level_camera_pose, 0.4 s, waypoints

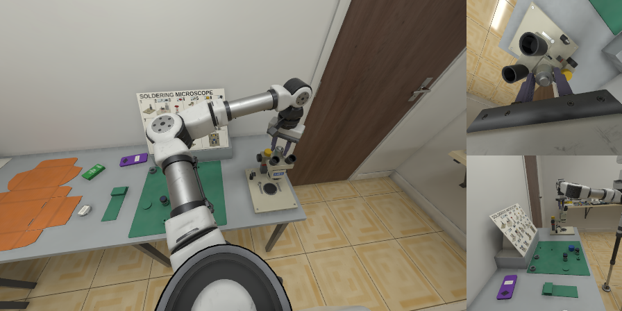R 178 415 436, 0 100 1, -85 0 53, 38. Base. Camera 678, 0 72 70, 100 0 0
R545604359500600501415500553038 B500500500

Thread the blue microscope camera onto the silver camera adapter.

R545601359500600501415500553043
